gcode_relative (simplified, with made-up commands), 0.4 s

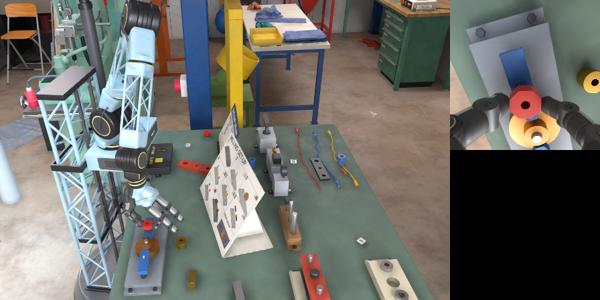R 299 -365 95, 6 -1 -100, 99 -12 6, 34, tips 0 -30 176, 30 122 159, 0 27 178, -30 122 159. Base. Camera 765 -1430 1103, -13 84 -53, 99 14 -2

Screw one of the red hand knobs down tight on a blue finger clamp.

G91 G1 X0.0 Y0.0 Z0.0 A0.1 B-0.2 C-38.7 S17.2
M100 (thumb) 0.0 12.3 -5.4
M100 (index) 0.0 -9.4 6.5
M100 (middle) 0.0 -16.9 -8.5
M100 (ring) 0.0 -8.6 6.6
